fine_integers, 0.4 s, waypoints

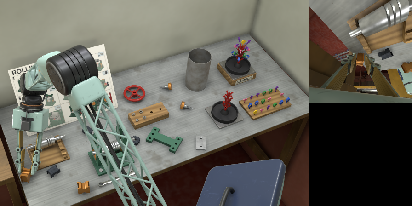R 302 -669 40, 34 46 -82, -80 60 0, 38. Base. Camera 411 469 1611, -34 -58 -74, -88 47 4
30200,-66882,4031,-11508,22995,3636,3770,0,0,0

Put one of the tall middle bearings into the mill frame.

30198,-66890,4044,-11504,22984,3649,0,14,-8,1
